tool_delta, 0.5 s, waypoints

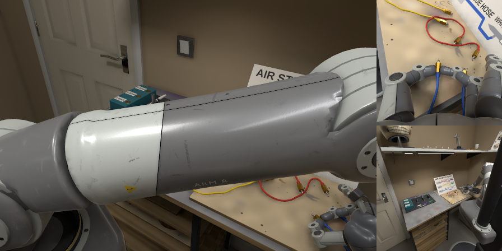R 359 569 449, -35 62 70, 83 -15 54, 7, tips 0 -18 158, 30 111 168, 0 12 161, -30 115 165. Camera 1498, 2 55 84, 100 -3 0

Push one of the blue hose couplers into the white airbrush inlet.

R516503488500500500493t500507496i500486508m500485491r500485510
